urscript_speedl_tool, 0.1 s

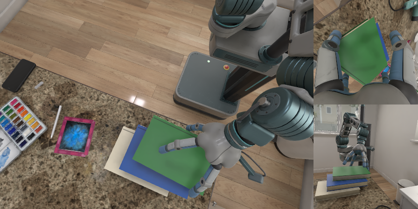R 103 468 -23, -41 86 -30, -91 -36 22, 160, tips 0 -94 157, 93 0 158, 0 93 158, -97 0 156. Camera 588, 0 96 28, 100 0 0

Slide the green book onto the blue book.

speedl(in_tool([0.048, 0.091, 0.046, 0.01, 0.11, -0.15]), a=5)
rq_move(0)
set_thumb([0.000, 0.000, 0.000])
set_index([0.000, 0.000, 0.000])
set_middle([0.000, 0.000, 0.000])
set_ring([0.009, 0.000, 0.010])
